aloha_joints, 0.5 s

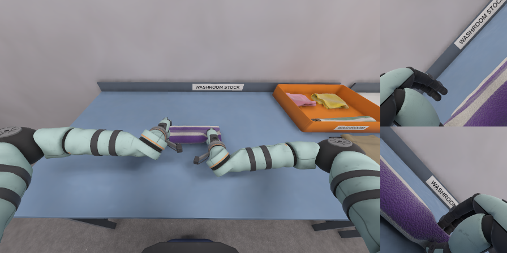R joints 76 46 -87 115 28 -102 137, 563 -88 826, 53 -1 -85, 85 -2 53, 17, tips 14 24 105, 17 54 106, 4 55 105. L joints 82 52 -80 120 45 -97 126, 558 95 877, 39 -1 -92, -92 2 -39, 60, tips 13 -3 104, 18 -75 106, 3 -75 105. Torso joints 179. Base. Head 0 34. Camera 190 0 1297, 69 0 -72, 0 -100 0
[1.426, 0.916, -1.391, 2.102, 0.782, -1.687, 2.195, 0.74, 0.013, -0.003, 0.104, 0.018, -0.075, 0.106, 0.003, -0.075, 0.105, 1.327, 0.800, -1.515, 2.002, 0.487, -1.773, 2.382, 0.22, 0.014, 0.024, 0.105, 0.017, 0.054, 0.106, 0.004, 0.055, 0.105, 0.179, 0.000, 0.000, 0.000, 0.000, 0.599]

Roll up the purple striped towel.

[1.353, 0.886, -1.458, 2.133, 0.548, -1.783, 2.319, 0.75, 0.013, -0.003, 0.104, 0.018, -0.074, 0.106, 0.003, -0.075, 0.106, 1.328, 0.801, -1.515, 2.000, 0.488, -1.771, 2.381, 0.03, 0.013, 0.026, 0.104, 0.017, 0.052, 0.105, 0.004, 0.053, 0.105, 0.178, 0.000, 0.000, 0.000, 0.000, 0.597]
